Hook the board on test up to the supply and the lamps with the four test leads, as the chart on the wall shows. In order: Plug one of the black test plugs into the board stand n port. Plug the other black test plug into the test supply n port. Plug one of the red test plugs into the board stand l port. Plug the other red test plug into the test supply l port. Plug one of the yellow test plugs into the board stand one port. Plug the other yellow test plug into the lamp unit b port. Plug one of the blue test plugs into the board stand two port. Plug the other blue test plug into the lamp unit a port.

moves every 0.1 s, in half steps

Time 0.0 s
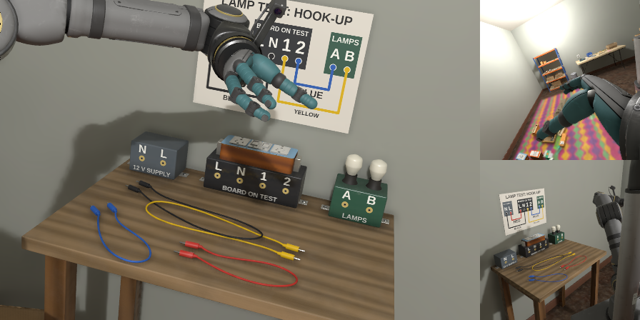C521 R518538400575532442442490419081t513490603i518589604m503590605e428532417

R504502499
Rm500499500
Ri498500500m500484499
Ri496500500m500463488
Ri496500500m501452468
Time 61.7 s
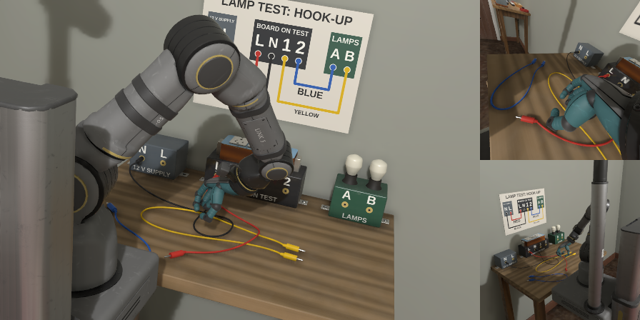C521 R495630505459589478458503591014t514521590i514558591m506536562e495538446

R486550477499452501500
R489542483500466500500
hold
hold
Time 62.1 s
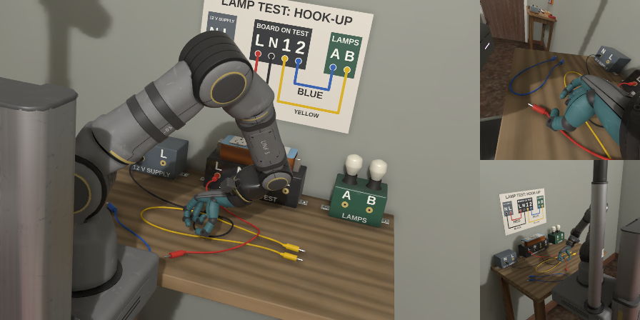C521 R493637501465588469439503580014t514521590i514558591m506536562e499543448

hold
hold
R500506500
R490522493
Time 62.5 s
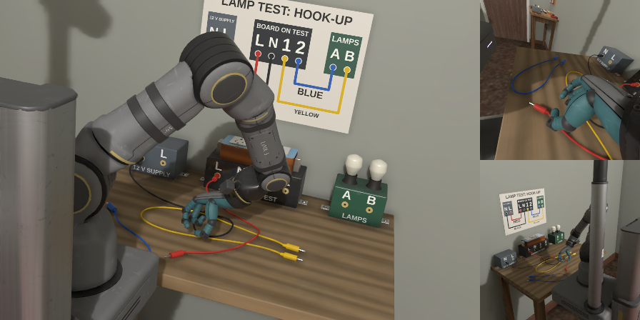C521 R493637501465589469439503579014t514521590i514558591m506536562e499543449

R479540484499500501500
R473552481
R473556481499498501500
R480550486
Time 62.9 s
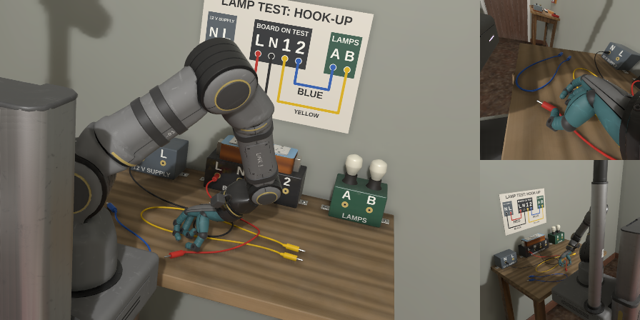C521 R489645498465588468438503579014t514521590i514558591m506536562e501545449

R487540490
R494530494
R499520499
hold
